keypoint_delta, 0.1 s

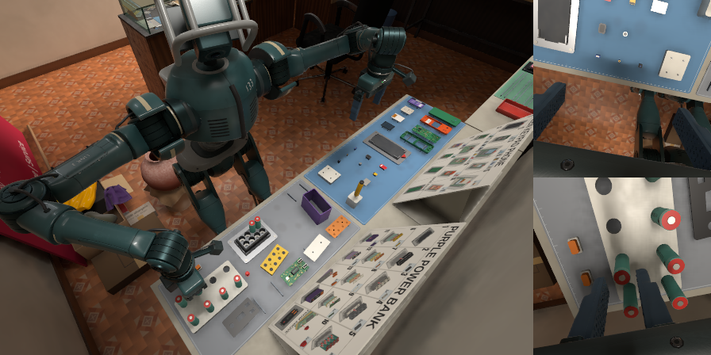R -183 694 200, 0 100 1, 66 0 -75, 29. L 308 544 690, 0 100 0, -75 0 -66, 110. Base. Camera 778, 0 79 61, 100 0 0

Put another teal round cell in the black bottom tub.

R500502500 L500500500 B500500500
